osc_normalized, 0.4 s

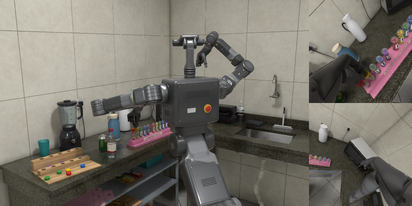R 391 -330 539, 0 0 -100, 100 0 0, 96, tips 15 -12 123, 21 106 124, 4 106 125, -13 107 122, -28 104 102. L 434 169 140, 1 0 -100, -99 -10 -1, 0, tips 15 -43 123, 23 -50 125, 6 -49 125, -10 -40 64, -21 -39 58. Base. Camera -1383 805 681, 90 -39 -19, -40 -92 -1

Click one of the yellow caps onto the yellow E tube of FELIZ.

[-0.015, -0.005, 0.003, 0.001, -0.003, 0.000, -1.00, 0.000, 0.000, 0.000, 0.000, 0.000, 0.000, 0.000, 0.000, 0.000, 0.000, 0.000, 0.000, 0.000, 0.000, 0.000, -0.022, 0.007, -0.079, 0.000, 0.000, 0.000, 1.00, 0.010, -0.068, -0.048, -0.009, 0.036, -0.019, -0.002, 0.029, -0.023, 0.001, 0.000, -0.018, 0.000, 0.000, -0.018, 0.000, 0.000, 0.000]
